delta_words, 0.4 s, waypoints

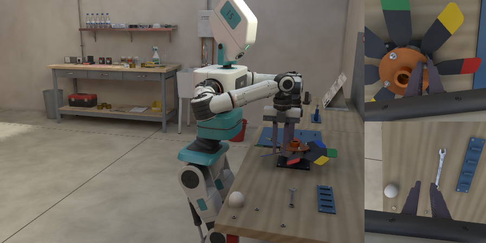R 363 464 1289, 0 100 0, 95 0 -32, 22. L 531 555 1699, -1 100 1, 26 0 97, 12. Base. Camera 651, 0 26 97, 100 1 0

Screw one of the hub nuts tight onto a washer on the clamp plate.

R right 0 L right 2 near 1 cw 28 tipright 1 close 12 B500500500
